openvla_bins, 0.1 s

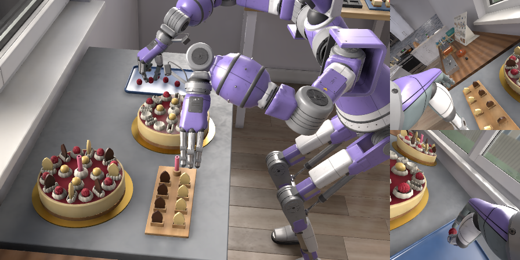R -157 -182 1763, -5 81 59, -90 23 -38, 8, tips 15 29 124, 16 60 126, 7 44 70, -10 41 63. L -17 44 1247, -4 81 59, 8 -59 81, 96, tips 15 12 123, 21 -106 124, 4 -106 125, -13 -107 122. Base. Camera 1756, 4 -81 -59

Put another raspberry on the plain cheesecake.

129 130 109 128 128 128 0 128 128 128 128 128 128 128 128 128 128 128 128 128 128 128 128 128 128 255 128 128 128 128 128 128 128 128 128 128 128 128 128 128 128
